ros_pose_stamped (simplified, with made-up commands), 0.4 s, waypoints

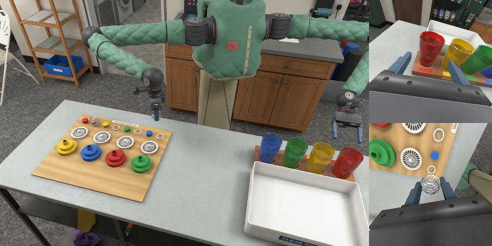R 478 -509 167, 0 0 -100, -100 1 0, 46. L 766 317 153, 85 -39 -34, -42 -91 0, 92. Base. Camera 1441 -554 987, -73 14 -67, 18 98 1
right_pose: {position: {x: 0.4781, y: -0.5094, z: 0.1667}, orientation: {x: 0.702, y: -0.712, z: 0.000, w: 0.002}}
right_gripper: {position: 0.0465}
left_pose: {position: {x: 0.7664, y: 0.3167, z: 0.1531}, orientation: {x: 0.800, y: -0.177, z: 0.560, w: 0.123}}
left_gripper: {position: 0.0920}
base: {forward: 0.0000, left: 0.0000, turn_left: 0.000}

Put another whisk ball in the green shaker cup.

right_pose: {position: {x: 0.5233, y: -0.4181, z: 0.1759}, orientation: {x: 0.702, y: -0.712, z: -0.001, w: 0.001}}
right_gripper: {position: 0.0417}
left_pose: {position: {x: 0.7666, y: 0.3169, z: 0.1528}, orientation: {x: 0.800, y: -0.176, z: 0.561, w: 0.123}}
base: {forward: 0.0000, left: 0.0001, turn_left: 0.000}
